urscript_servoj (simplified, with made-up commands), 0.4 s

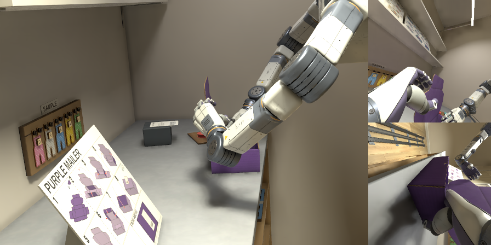R joints 43 55 -96 103 -44 -6 38, 456 -142 829, 70 12 -71, -13 99 3, 25, tips 15 27 124, 21 66 125, 5 67 125, -12 67 122, -27 67 110. L joints 41 59 -87 86 28 66 77, 442 170 1023, -13 -98 -12, -70 18 -69, 37, tips 15 -21 124, 21 -73 125, 4 -73 125, -13 -74 122, -27 -76 109. Torso joints 817. Base. Camera 248 1558 1335, 21 -95 -23, -98 -19 -8
right: servoj([0.7502, 0.9586, -1.6683, 1.8001, -0.7598, -0.1075, 0.6669])
right: rq_move(189)
right: set_thumb([0.015, 0.027, 0.124])
right: set_index([0.021, 0.066, 0.125])
right: set_middle([0.005, 0.067, 0.125])
right: set_ring([-0.012, 0.067, 0.122])
right: set_little([-0.027, 0.067, 0.110])
left: servoj([0.7197, 1.0313, -1.5138, 1.4996, 0.4815, 1.1581, 1.3509])
left: rq_move(156)
left: set_thumb([0.015, -0.021, 0.124])
left: set_index([0.021, -0.073, 0.125])
left: set_middle([0.004, -0.073, 0.125])
left: set_ring([-0.013, -0.074, 0.122])
left: set_little([-0.027, -0.076, 0.109])
set_torso([0.817])
set_base([0.000, 0.000, 0.0000])

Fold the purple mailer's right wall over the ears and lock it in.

right: servoj([0.8158, 0.9765, -1.7314, 1.8479, -0.7202, -0.1393, 0.6545])
right: rq_move(174)
right: set_thumb([0.015, 0.024, 0.125])
right: set_index([0.021, 0.070, 0.126])
right: set_middle([0.004, 0.070, 0.126])
right: set_ring([-0.012, 0.070, 0.122])
right: set_little([-0.028, 0.072, 0.109])
left: servoj([0.7194, 1.0309, -1.5139, 1.4987, 0.4815, 1.1588, 1.3508])
left: rq_move(155)
left: set_index([0.021, -0.074, 0.125])
left: set_little([-0.027, -0.077, 0.109])
